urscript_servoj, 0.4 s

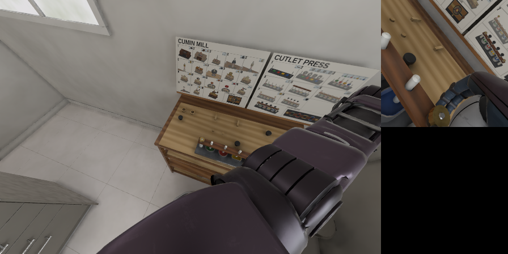R joints -27 93 -77 105 124 56 -4, 96 -487 121, 0 0 -100, 84 -54 0, 21, tips 13 22 104, 20 56 105, 6 54 105, -9 36 47, -18 35 43. Torso joints 917. Base. Head -30 57. Camera 109 -39 765, 47 -27 -84, -50 -87 0
servoj([-0.4687, 1.6156, -1.3399, 1.8350, 2.1715, 0.9698, -0.0722])
rq_move(189)
set_thumb([0.013, 0.022, 0.104])
set_index([0.020, 0.056, 0.105])
set_middle([0.006, 0.054, 0.105])
set_ring([-0.009, 0.036, 0.047])
set_little([-0.018, 0.035, 0.043])
set_torso([0.917])
set_base([0.000, 0.000, 0.0000])
set_head([-0.5204, 0.9994])

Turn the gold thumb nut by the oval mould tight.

servoj([-0.4030, 1.6119, -1.2765, 1.9938, 2.7455, 1.0392, -0.0780])
rq_move(236)
set_thumb([0.016, 0.036, 0.100])
set_index([0.019, 0.048, 0.103])
set_middle([0.005, 0.050, 0.103])
set_base([0.000, 0.000, 0.0002])
